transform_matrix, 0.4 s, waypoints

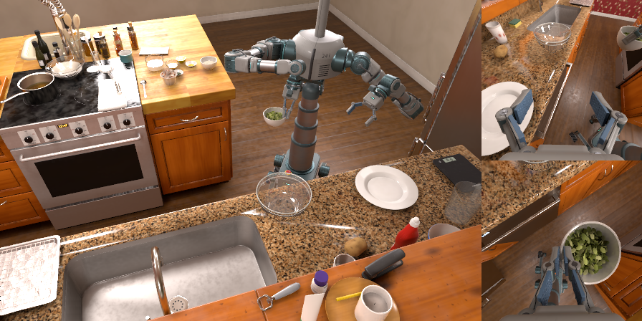R 478 -26 1136, 38 -5 -92, 9 -99 10, 6. L 427 282 1155, 69 -48 -54, -57 -82 0, 96. Base. Camera 1851 259 2153, -68 -25 -68, -34 94 -1
right matrix: 0.919 0.093 0.383 0.478 0.122 -0.991 -0.053 -0.026 0.374 0.095 -0.922 1.136; gripper: 0.006
left matrix: 0.443 -0.569 0.693 0.427 -0.304 -0.822 -0.481 0.282 0.843 0.003 -0.537 1.155; gripper: 0.096
base: 0.000 0.000 0.000

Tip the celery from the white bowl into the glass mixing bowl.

right matrix: 0.919 0.093 0.383 0.479 0.124 -0.991 -0.057 -0.027 0.375 0.100 -0.922 1.137; gripper: 0.000
left matrix: 0.444 -0.569 0.692 0.428 -0.304 -0.822 -0.482 0.280 0.843 0.004 -0.538 1.155
base: 0.084 -0.061 0.190
